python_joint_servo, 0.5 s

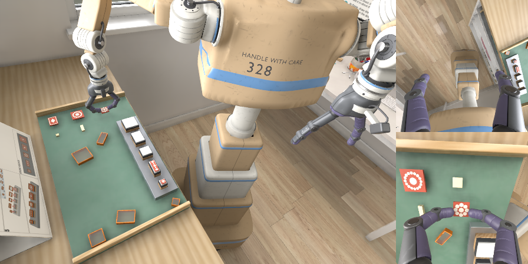R joints 71 132 -136 110 -29 -5 -56, -74 -567 49, 0 0 -100, -44 90 0, 24, tips 0 -22 130, 0 18 130. L joints 135 -5 -107 85 -74 46 -91, 345 37 386, 0 0 -100, 0 -100 0, 126, tips 0 75 146, 0 -74 147. Torso joints 619. Base. Camera 670 -359 767, -66 17 -74, 10 98 15
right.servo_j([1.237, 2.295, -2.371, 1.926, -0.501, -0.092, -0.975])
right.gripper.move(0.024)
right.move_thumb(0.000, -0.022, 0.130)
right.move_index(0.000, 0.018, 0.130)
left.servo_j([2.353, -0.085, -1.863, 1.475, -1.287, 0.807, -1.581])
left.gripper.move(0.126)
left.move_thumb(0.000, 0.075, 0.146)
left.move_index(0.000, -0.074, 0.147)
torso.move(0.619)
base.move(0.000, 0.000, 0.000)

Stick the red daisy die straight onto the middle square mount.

right.servo_j([1.230, 2.172, -2.234, 2.260, -0.655, -0.368, -0.620])
right.gripper.move(0.009)
right.move_thumb(0.000, -0.017, 0.128)
right.move_index(0.000, 0.011, 0.127)
left.servo_j([2.348, -0.084, -1.861, 1.479, -1.285, 0.801, -1.576])
torso.move(0.620)
